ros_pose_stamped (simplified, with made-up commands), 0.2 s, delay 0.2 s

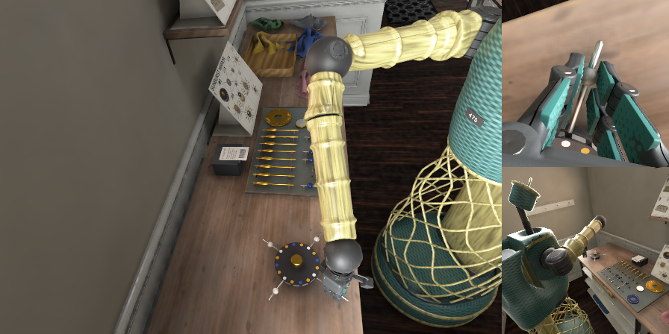R 676 248 40, 0 -1 -100, 80 60 0, 15. Camera 869 554 966, -4 -68 -73, -97 20 -13
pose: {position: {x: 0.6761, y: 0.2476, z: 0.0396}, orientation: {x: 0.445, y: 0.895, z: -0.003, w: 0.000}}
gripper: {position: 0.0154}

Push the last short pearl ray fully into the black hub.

pose: {position: {x: 0.6804, y: 0.2419, z: 0.0403}, orientation: {x: 0.446, y: 0.895, z: -0.003, w: 0.000}}
gripper: {position: 0.0001}
